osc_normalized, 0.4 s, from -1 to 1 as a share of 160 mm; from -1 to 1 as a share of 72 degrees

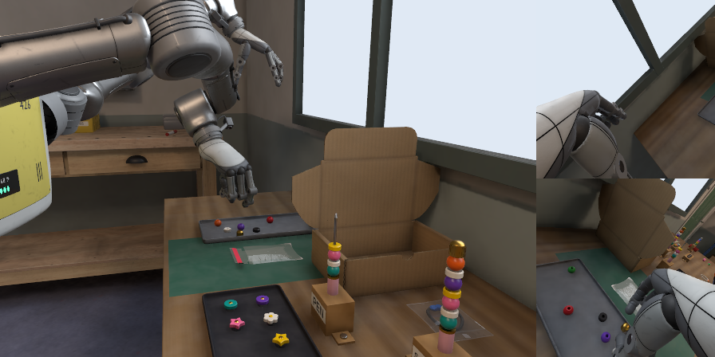R 510 151 70, 9 7 -99, 64 -77 0, 18, tips 16 27 122, 17 75 124, 7 47 80, -11 44 71. L 548 461 338, 0 0 -100, -100 0 0, 104, tips 9 10 133, 25 -112 135, 6 -113 135, -11 -113 131. Camera 559 -677 323, 2 97 -23, 100 -2 0

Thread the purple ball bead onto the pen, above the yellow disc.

[-0.003, 0.026, -0.191, 0.000, 0.000, 0.000, 0.66, 0.000, 0.000, 0.000, 0.000, 0.000, 0.000, 0.000, 0.000, 0.000, 0.000, 0.000, 0.000, 0.000, 0.001, 0.000, 0.000, 0.000, 0.000, -1.00, 0.000, 0.000, 0.000, 0.000, 0.000, 0.000, 0.000, 0.000, 0.000, 0.000, 0.000, 0.000]
